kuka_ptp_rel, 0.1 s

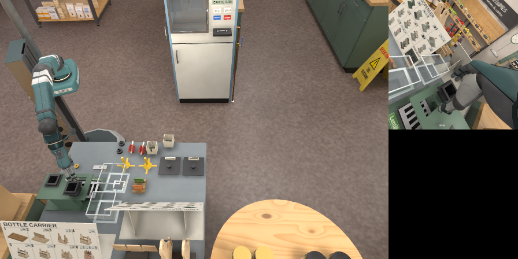R joints 87 61 42 40 -1, 120 -783 1034, 0 -2 -100, 7 -100 2, 73, tips 15 3 125, 24 91 126, 7 91 125. Torso joints 664. Base. Camera 521 -1585 2067, 16 62 -76, 95 -31 -5

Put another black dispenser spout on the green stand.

PTP_REL {A1 0.04, A2 0.04, A3 0.00, A4 -0.05, A5 -0.05}
GRIP(73.6)
SET_base({forward 30.9, left -0.6, turn_left -2.49})
